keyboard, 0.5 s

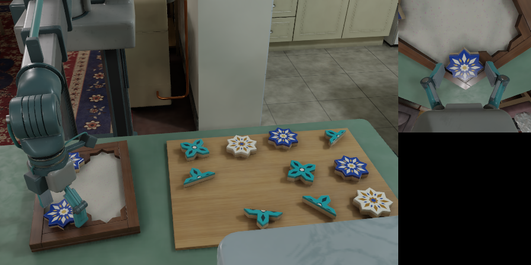R -270 602 566, 0 100 0, 85 0 -53, 85. Camera 637, 0 59 81, 100 0 0

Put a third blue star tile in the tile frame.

> d13 r22 w7
